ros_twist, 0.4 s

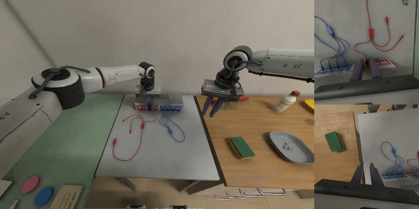R 472 -236 139, 0 0 -100, 26 97 0, 25. L 585 54 41, 0 0 -100, 2 100 0, 25. Base. Head 1 46. Camera 151 1 528, 70 1 -72, 1 -100 0

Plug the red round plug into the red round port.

right_twist: {linear: {x: 0.000, y: 0.000, z: 0.000}, angular: {x: 0.00, y: 0.00, z: 0.00}}
right_gripper: {position: 0.025}
left_twist: {linear: {x: -0.013, y: 0.005, z: 0.031}, angular: {x: 0.00, y: 0.00, z: 0.02}}
left_gripper: {position: 0.025}
cmd_vel: {linear: {x: 0.000, y: 0.000}, angular: {z: 0.000}}
head: {pan: 0.00, tilt: 0.00}
